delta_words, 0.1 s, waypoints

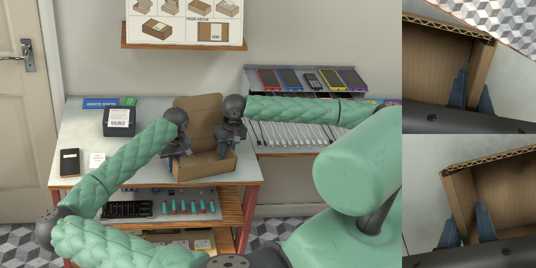R 179 1028 1225, -2 100 0, -93 -2 -36, 20. L -13 1047 1152, 0 100 0, -94 0 -35, 9. Base. Camera 1062, 5 61 79, 100 -8 0

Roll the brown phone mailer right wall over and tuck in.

R right 2 down 4 away 2 tipright 1 close 10 L left 1 down 5 near 1 tipaway 0 close 3 B500500500
